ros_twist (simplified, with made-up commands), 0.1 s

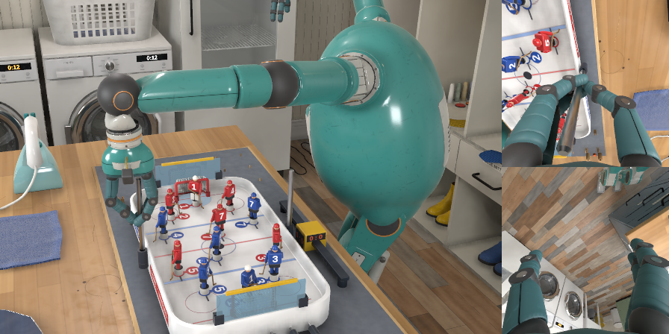R 310 -310 313, 1 0 -100, 0 100 0, 126, tips 0 -75 146, 12 74 147, -12 74 147. L 336 740 143, -4 -2 -100, 92 39 -5, 0, tips 0 6 145, 12 -4 146, -12 -4 146. Base. Camera -131 1643 718, 24 -87 -43, -96 -27 1

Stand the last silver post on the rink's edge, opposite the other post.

right_twist: {linear: {x: 0.000, y: 0.000, z: 0.000}, angular: {x: 0.00, y: 0.00, z: 0.00}}
right_gripper: {position: 0.126}
right_thumb: {thumb_x: 0.000, thumb_y: 0.000, thumb_z: 0.000}
right_index: {index_x: 0.000, index_y: 0.000, index_z: 0.000}
right_middle: {middle_x: 0.000, middle_y: 0.000, middle_z: 0.000}
left_twist: {linear: {x: 0.000, y: 0.000, z: 0.000}, angular: {x: 0.00, y: 0.00, z: 0.00}}
left_gripper: {position: 0.022}
left_thumb: {thumb_x: 0.000, thumb_y: 0.054, thumb_z: 0.000}
left_index: {index_x: 0.000, index_y: -0.053, index_z: 0.001}
left_middle: {middle_x: 0.000, middle_y: -0.053, middle_z: 0.001}
cmd_vel: {linear: {x: 0.000, y: 0.000}, angular: {z: 0.00}}
